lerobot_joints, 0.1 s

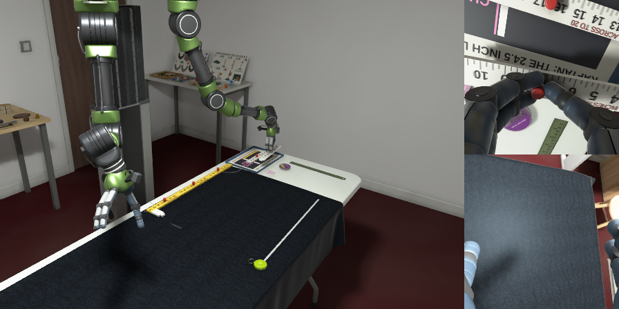R joints 40 11 103 27 -106 43, 520 -530 310, 47 -40 -79, 0 -89 46, 126, tips 0 -75 146, 12 74 147, -12 74 147. L joints 60 16 61 -33 -50 -123, 303 692 82, 0 0 -100, -19 98 0, 2, tips 0 10 146, 12 -7 146, -12 -11 147. Torso joints 767. Base. Camera 1257 -1072 903, -52 75 -40, 81 58 3
{"right_j1.pos": 40.3, "right_j2.pos": 11.3, "right_j3.pos": 103.4, "right_j4.pos": 26.8, "right_j5.pos": -106.3, "right_j6.pos": 43.2, "right_grip.pos": 100, "right_thumb_x.pos": 0.0, "right_thumb_y.pos": -74.9, "right_thumb_z.pos": 145.6, "right_index_x.pos": 11.5, "right_index_y.pos": 73.7, "right_index_z.pos": 146.7, "right_middle_x.pos": -11.5, "right_middle_y.pos": 73.7, "right_middle_z.pos": 146.7, "left_j1.pos": 59.8, "left_j2.pos": 16.0, "left_j3.pos": 61.2, "left_j4.pos": -33.1, "left_j5.pos": -50.0, "left_j6.pos": -123.4, "left_grip.pos": 2, "left_thumb_x.pos": 0.0, "left_thumb_y.pos": 10.3, "left_thumb_z.pos": 145.7, "left_index_x.pos": 11.5, "left_index_y.pos": -6.6, "left_index_z.pos": 145.8, "left_middle_x.pos": -11.5, "left_middle_y.pos": -11.4, "left_middle_z.pos": 147.4, "t1.pos": 767.4, "forward.pos": 0.0, "left.pos": 0.0, "turn_left.pos": 0.0}

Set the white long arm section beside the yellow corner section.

{"right_j1.pos": 40.3, "right_j2.pos": 11.4, "right_j3.pos": 103.3, "right_j4.pos": 26.8, "right_j5.pos": -106.3, "right_j6.pos": 43.2, "right_grip.pos": 100, "right_thumb_x.pos": 0.0, "right_thumb_y.pos": -74.8, "right_thumb_z.pos": 145.6, "right_index_x.pos": 11.5, "right_index_y.pos": 73.6, "right_index_z.pos": 146.8, "right_middle_x.pos": -11.5, "right_middle_y.pos": 73.6, "right_middle_z.pos": 146.8, "left_j1.pos": 54.1, "left_j2.pos": 15.2, "left_j3.pos": 62.5, "left_j4.pos": -37.9, "left_j5.pos": -58.6, "left_j6.pos": -109.9, "left_grip.pos": 0, "left_thumb_x.pos": 0.0, "left_thumb_y.pos": 4.5, "left_thumb_z.pos": 143.6, "left_index_x.pos": 11.5, "left_index_y.pos": -5.1, "left_index_z.pos": 145.1, "left_middle_x.pos": -11.5, "left_middle_y.pos": -3.9, "left_middle_z.pos": 144.5, "t1.pos": 767.4, "forward.pos": 0.2, "left.pos": -0.1, "turn_left.pos": 0.0}
